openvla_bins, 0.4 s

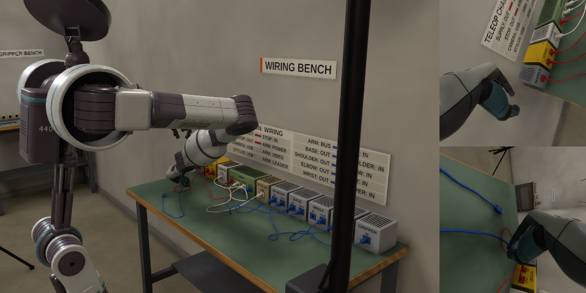R -169 177 1938, 38 51 77, -85 -14 51, 3, tips 21 41 153, 24 74 154, 9 55 81. L -207 -60 2227, 0 79 61, -100 3 -4, 14, tips 21 -34 153, 23 -83 155, 9 -54 93. Base. Camera 739, -2 -96 -27

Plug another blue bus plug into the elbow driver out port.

143 123 104 127 135 131 1 129 131 128 128 125 128 128 129 127 128 128 128 128 128 128 30 128 128 128 128 128 128 128 128 128 128 128 128
